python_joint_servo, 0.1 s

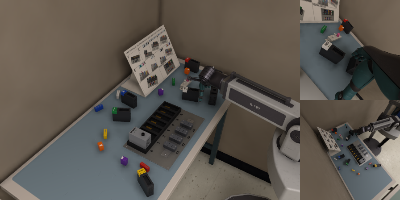R joints 32 88 5 -33 -71 68, 471 -367 120, 1 1 -100, -6 -100 -1, 93, tips 15 -17 118, 21 111 115, 4 112 119, -12 112 115, -29 108 94. Torso joints 698. Base. Camera 459 930 1142, 18 -74 -65, -97 -24 1
arm.servo_j([0.557, 1.535, 0.005, -0.582, -1.243, 1.186])
arm.gripper.move(0.093)
arm.move_thumb(0.015, -0.017, 0.118)
arm.move_index(0.021, 0.111, 0.115)
arm.move_middle(0.004, 0.112, 0.119)
arm.move_ring(-0.012, 0.112, 0.115)
arm.move_little(-0.029, 0.108, 0.094)
torso.move(0.698)
base.move(0.000, 0.000, 0.000)

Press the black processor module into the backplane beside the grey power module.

arm.servo_j([0.678, 1.526, 0.005, -0.554, -1.155, 1.059])
arm.move_thumb(0.015, -0.018, 0.117)
arm.move_index(0.021, 0.110, 0.115)
arm.move_ring(-0.013, 0.113, 0.115)
